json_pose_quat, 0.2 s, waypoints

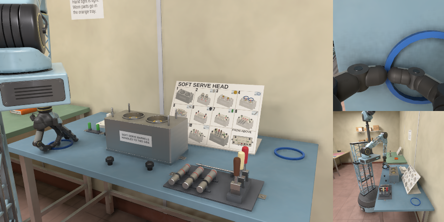R 86 438 2, 1 1 -100, 79 62 1, 0, tips 0 -14 157, 30 119 162, 0 9 159, -30 119 162. Base. Camera 147 -847 486, 36 90 -26, 93 -38 -3
{"arm": {"position": [0.086, 0.438, 0.002], "rotation": [0.003, 0.438, 0.899, 0.006], "gripper": 0.000, "thumb": [0.000, -0.014, 0.157], "index": [0.030, 0.119, 0.162], "middle": [0.000, 0.009, 0.159], "ring": [-0.030, 0.119, 0.162]}, "base": [0.000, 0.000, 0.000]}

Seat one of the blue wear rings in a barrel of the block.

{"arm": {"position": [0.085, 0.437, 0.000], "rotation": [0.000, 0.438, 0.899, -0.002], "thumb": [0.000, -0.003, 0.150], "index": [0.030, 0.111, 0.167], "middle": [0.000, -0.010, 0.146], "ring": [-0.030, 0.111, 0.168]}}
